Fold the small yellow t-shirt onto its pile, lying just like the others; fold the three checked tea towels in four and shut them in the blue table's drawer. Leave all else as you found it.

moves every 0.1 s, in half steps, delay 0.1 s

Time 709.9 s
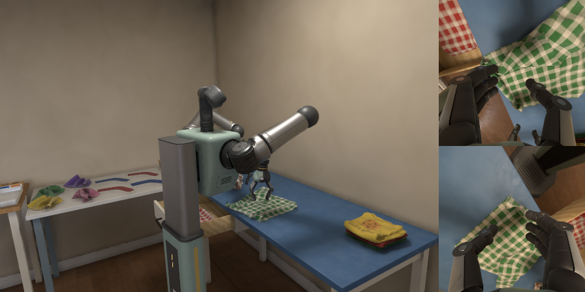C512 R548650614493600498401493511049t500466645i523532647m500532647r477533647e594540566 L528645662499600500599500511048t500534645i523468647m500468647r477467647e479540705

R512516511501528496500 L545492519500520498500
R510518511501530496500 L545494519500518498500
R508518508503530497500 L543494516500518500500
R508518508503530497500 L541496516500518500500
R509518506503528497500 L542496514500518498500
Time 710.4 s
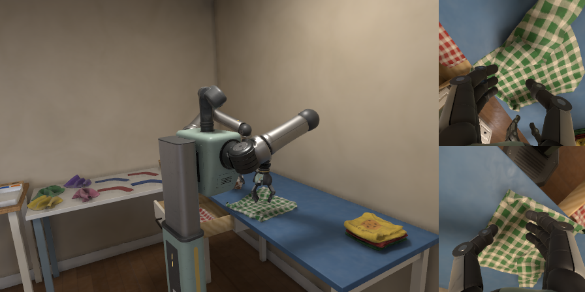C512 R551655617495600500408495538049t500466645i523532647m500532647r477533647e595545568 L541643667499600500600500493048t500534645i523468647m500468647r477467647e484540702

R509518506503528497500 L542496512500518498500
R507518506502530499500 L542496512500518500500
R505520505502530499500e500514508 L542498512500518500500e531494481
R505520505500526498500e500512510 L541498510500518500500
R505520503500522498500 L541498508502520499500
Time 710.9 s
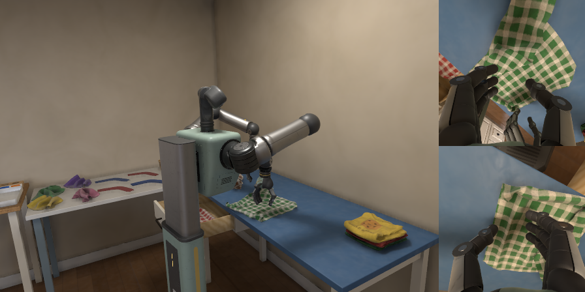C512 R554660619498600503421496561049t500466645i523532647m500532647r477533647e596549570 L552643671499600500597500477049t500534645i523468647m500468647r477467647e491539698

R505520503500520500500 L544500504500520498500
R505520503500518500500 L547502503500518500500
R503520503500518500500 L548502499500518500500
R505522503500518500500 L549504493500520498500
R503522503500518500500 L548504489500520498500
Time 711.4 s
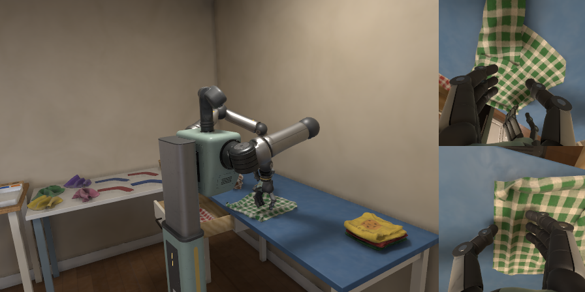C512 R555666621498600503434497575049t500466645i523532647m500532647r477533647e597554571 L565643672500600500591500459049t500534645i523468647m500468647r477467647e501540692

R501522502500518500500 L548504487500520500500
R502522500502518500500 L544504486500518500500
R499522498502516500500 L541506483500518498500
R487524493500512500500 L542506479502522499500
R473524485 L538506476502526500500
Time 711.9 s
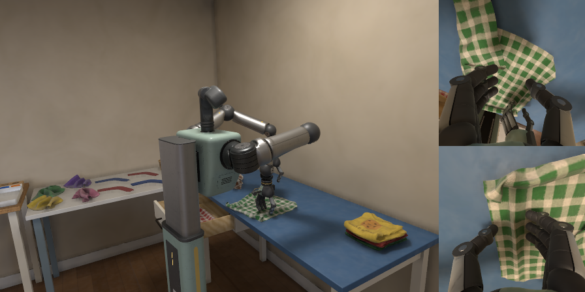C512 R556672621498600503447496585049t500466645i523532647m500532647r477533647e597560573 L578645669500600500582500443049t500534645i523468647m500468647r477467647e512542684

R466516480e497512512 L530506476500524500500
R460506476e492504515 L518506475500518498500
R459500474 L512504476500514498500
R459498474 L507502479500512500500
R459498472 L508502481500512500500
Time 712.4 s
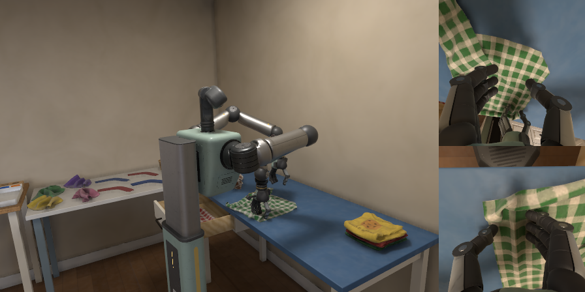C512 R545675615498600503448496585049t500466645i523532647m500532647r477533647e596562576 L585647662500600500570500428049t500534645i523468647m500468647r477467647e518543677

R460500470 L508502483500512500500
R463500473 L505500489500510500500
R466498478 L502500492500510500500
R475498482
R484500488 L499498498500504498500
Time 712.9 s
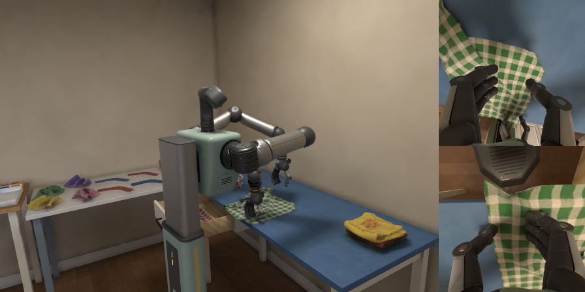C512 R537676609498600503448496585049t500466645i523532647m500532647r477533647e594564580 L587648659499600500563501422049t500534645i523468647m500468647r477467647e519544675

hold
hold
R498498500
hold
hold
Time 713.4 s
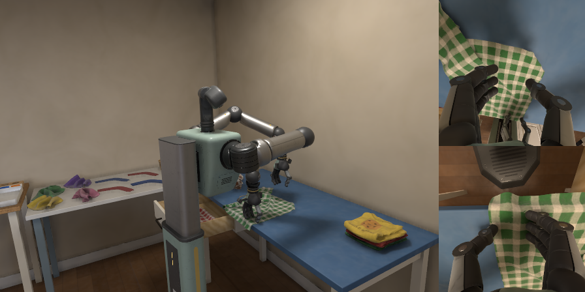C512 R536676608498600503448496585049t500466645i523532647m500532647r477533647e594565580 L587648659500600501562500422049t500534645i523468647m500468647r477467647e519543675

hold
hold
L496498501
hold
hold
